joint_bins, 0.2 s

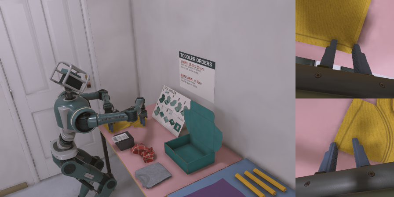R joints 90 26 -97 79 -89 83 -126, 535 -122 25, 1 0 -100, 2 100 0, 30. L joints 80 7 -89 115 82 -94 107, 282 -42 25, -1 1 -100, -1 -100 -1, 31. Torso joints 294. Base. Camera -291 -1728 1055, 44 80 -41, 85 -51 -8

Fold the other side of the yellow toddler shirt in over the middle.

126 128 127 128 127 126 128 68 126 128 126 127 125 130 128 71 128 128 128 128
